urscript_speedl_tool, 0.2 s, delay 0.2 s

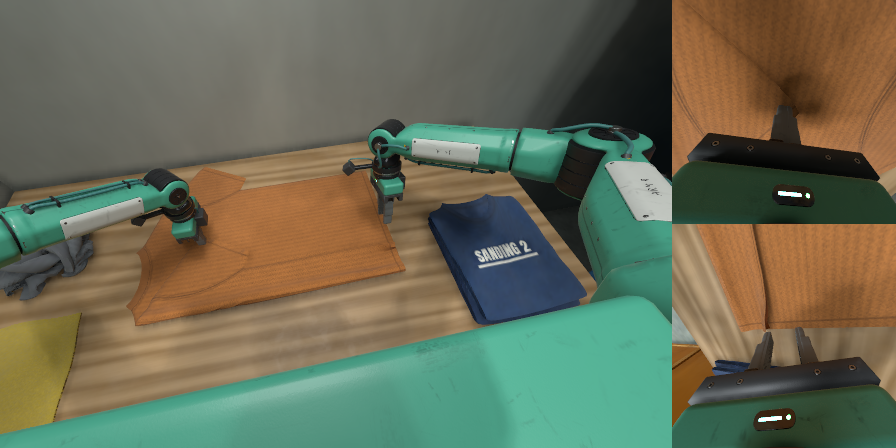R 130 627 475, 7 95 -30, -21 31 93, 34. L -371 689 433, 0 100 -1, -21 1 98, 0. Base. Head -12 54. Camera 1510, 0 82 58, 100 0 0

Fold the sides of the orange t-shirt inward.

speedl(in_tool([0.000, 0.000, 0.000, 0.00, 0.00, 0.00]), a=5) # right
rq_move(177) # right
speedl(in_tool([0.009, 0.055, -0.082, 0.02, 0.00, 0.00]), a=5) # left
rq_move(220) # left
set_base([0.000, 0.000, 0.00])
set_head([0.00, 0.00])
